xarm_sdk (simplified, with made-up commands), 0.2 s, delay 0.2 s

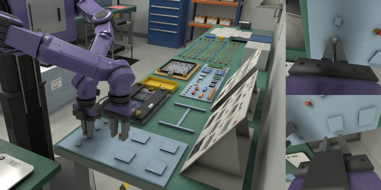R 612 -195 108, 0 0 -100, 100 0 0, 31. L 445 -156 33, 0 0 -100, 100 4 0, 11. Base. Camera 1000 -790 597, -41 80 -44, 88 48 4
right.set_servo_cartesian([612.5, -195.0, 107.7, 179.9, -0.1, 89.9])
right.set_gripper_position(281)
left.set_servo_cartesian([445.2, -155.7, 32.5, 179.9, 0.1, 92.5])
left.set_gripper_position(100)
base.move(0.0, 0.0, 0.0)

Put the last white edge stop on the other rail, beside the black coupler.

right.set_servo_cartesian([612.6, -194.9, 107.6, 179.9, -0.1, 89.9])
left.set_servo_cartesian([445.2, -153.6, 56.8, 179.9, 0.1, 92.5])
left.set_gripper_position(0)
base.move(-0.1, 0.0, 0.0)
